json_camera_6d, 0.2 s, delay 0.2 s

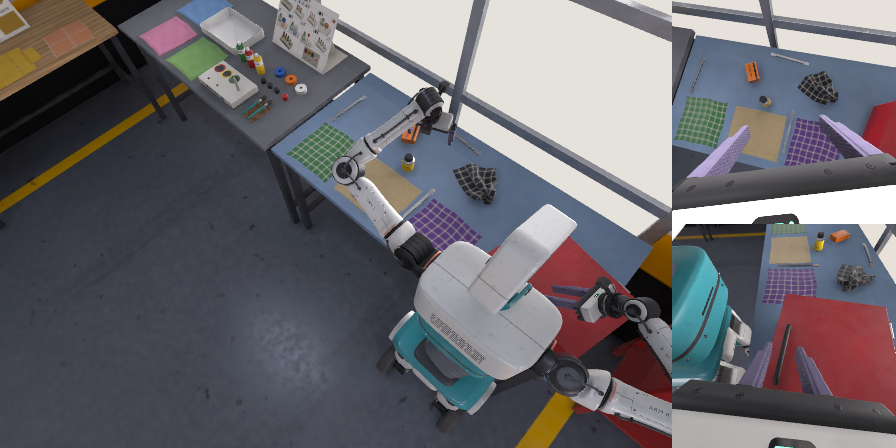R 679 221 1266, -41 0 91, 79 -50 35, 44. L 318 -299 1351, 24 15 96, 90 34 -27, 128. Base. Camera 1489, -8 -48 -87
{"right": {"position": [0.679, 0.221, 1.266], "rotation": [-0.454, -0.868, -0.202, 0.793, -0.497, 0.352], "gripper": 0.044}, "left": {"position": [0.318, -0.299, 1.351], "rotation": [0.370, -0.928, 0.050, 0.899, 0.344, -0.272], "gripper": 0.128}, "base": [0.000, 0.000, 0.000]}

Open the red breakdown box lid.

{"right": {"position": [0.676, 0.224, 1.271], "rotation": [-0.336, -0.917, -0.214, 0.846, -0.394, 0.359], "gripper": 0.044}, "left": {"position": [0.318, -0.299, 1.351], "rotation": [0.370, -0.928, 0.050, 0.899, 0.344, -0.271], "gripper": 0.128}, "base": [0.000, 0.000, 0.000]}
